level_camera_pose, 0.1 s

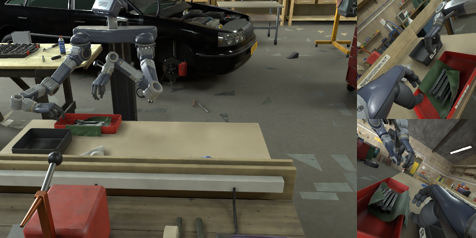R -668 820 1773, 57 82 10, 82 -55 -16, 22, tips 15 28 125, 24 66 125, 6 65 125, -10 40 66, -22 39 60. L -465 738 1878, -4 100 -8, 46 9 88, 23, tips 15 -28 124, 24 -65 125, 6 -65 125, -10 -40 66, -21 -39 59. Base. Camera 1744, 0 43 90, 100 1 0
R333705693557582510582445484022t500500500i500500500m500500500r500500500l500500500 L384684719496600492546509588023t500500500i500500500m500500500r500500500l500500500 B500500500

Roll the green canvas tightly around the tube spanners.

R334705694553584509584448485032t500492500i500507500m500507500 L384685720496600492546509588023l500500499
